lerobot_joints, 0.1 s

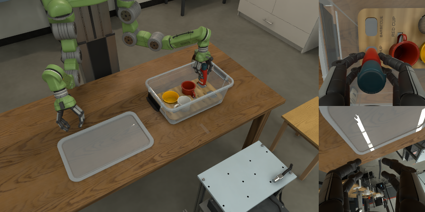R joints 23 5 61 74 69 -145 -26, 582 -360 991, 50 -1 -87, 33 93 18, 47, tips 19 -32 147, 18 31 147, -18 31 147, -18 -31 147. L joints 40 0 77 41 61 -138 103, 485 492 890, 21 -1 -98, -5 -100 0, 27, tips 19 21 146, 18 -23 146, -18 -23 146, -18 22 146. Torso joints 616. Base. Camera 1461 -408 1939, -60 35 -72, 51 86 0
{"right_j1.pos": 23.4, "right_j2.pos": 5.0, "right_j3.pos": 60.9, "right_j4.pos": 74.1, "right_j5.pos": 69.5, "right_j6.pos": -144.7, "right_j7.pos": -26.2, "right_grip.pos": 37, "right_thumb_x.pos": 18.6, "right_thumb_y.pos": -31.9, "right_thumb_z.pos": 146.5, "right_index_x.pos": 18.4, "right_index_y.pos": 31.2, "right_index_z.pos": 146.6, "right_middle_x.pos": -18.4, "right_middle_y.pos": 31.5, "right_middle_z.pos": 146.6, "right_ring_x.pos": -18.4, "right_ring_y.pos": -31.1, "right_ring_z.pos": 146.8, "left_j1.pos": 40.2, "left_j2.pos": -0.3, "left_j3.pos": 76.7, "left_j4.pos": 40.7, "left_j5.pos": 61.4, "left_j6.pos": -138.4, "left_j7.pos": 103.1, "left_grip.pos": 22, "left_thumb_x.pos": 18.5, "left_thumb_y.pos": 20.7, "left_thumb_z.pos": 146.0, "left_index_x.pos": 18.4, "left_index_y.pos": -22.7, "left_index_z.pos": 146.3, "left_middle_x.pos": -18.4, "left_middle_y.pos": -23.3, "left_middle_z.pos": 146.3, "left_ring_x.pos": -18.4, "left_ring_y.pos": 21.9, "left_ring_z.pos": 146.1, "t1.pos": 616.5, "forward.pos": 0.0, "left.pos": 0.0, "turn_left.pos": 0.0}

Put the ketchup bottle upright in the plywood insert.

{"right_j1.pos": 23.4, "right_j2.pos": 5.0, "right_j3.pos": 60.8, "right_j4.pos": 74.1, "right_j5.pos": 69.4, "right_j6.pos": -144.6, "right_j7.pos": -26.2, "right_grip.pos": 37, "right_thumb_x.pos": 18.6, "right_thumb_y.pos": -32.0, "right_thumb_z.pos": 146.2, "right_index_x.pos": 18.4, "right_index_y.pos": 31.2, "right_index_z.pos": 146.9, "right_middle_x.pos": -18.4, "right_middle_y.pos": 31.3, "right_middle_z.pos": 147.1, "right_ring_x.pos": -18.4, "right_ring_y.pos": -31.5, "right_ring_z.pos": 146.8, "left_j1.pos": 40.1, "left_j2.pos": -0.4, "left_j3.pos": 76.1, "left_j4.pos": 41.1, "left_j5.pos": 60.8, "left_j6.pos": -137.7, "left_j7.pos": 102.6, "left_grip.pos": 10, "left_thumb_x.pos": 17.9, "left_thumb_y.pos": 5.1, "left_thumb_z.pos": 140.3, "left_index_x.pos": 19.4, "left_index_y.pos": 1.2, "left_index_z.pos": 137.3, "left_middle_x.pos": -17.4, "left_middle_y.pos": 0.7, "left_middle_z.pos": 137.3, "left_ring_x.pos": -17.4, "left_ring_y.pos": 0.8, "left_ring_z.pos": 138.0, "t1.pos": 616.5, "forward.pos": 0.0, "left.pos": 0.0, "turn_left.pos": 0.0}
